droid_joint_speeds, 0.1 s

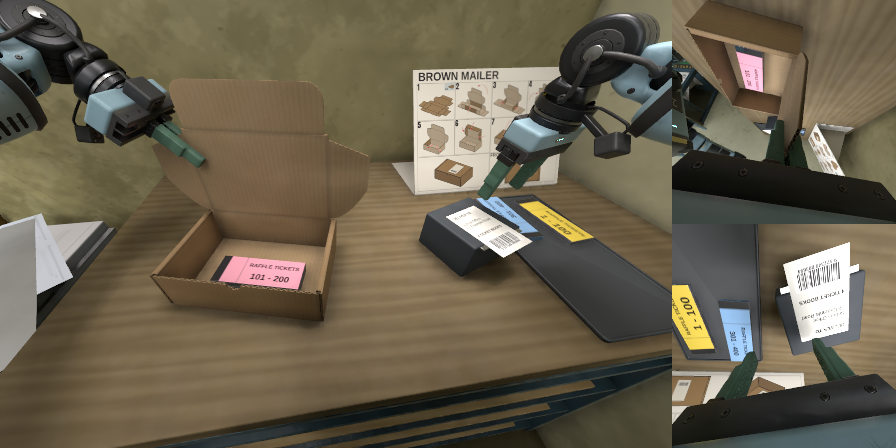R joints 144 47 -93 81 -80 93 10, 615 -314 122, 15 8 -99, -41 91 1, 76. L joints 139 41 -87 62 -43 91 -69, 612 217 185, -9 -70 -71, 99 -14 1, 3. Torso joints 282. Base. Head -1 40. Camera 236 -2 353, 77 -1 -64, -2 -100 0

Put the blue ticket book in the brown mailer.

[-0.15, -0.18, -0.06, -0.98, -0.19, -0.08, 0.00, 0.31, 0.00, 0.00, 0.00, 0.00, 0.00, 0.00, 0.00, 1.00, 0.000, 0.000, 0.000, 0.00, 0.00, 0.00]
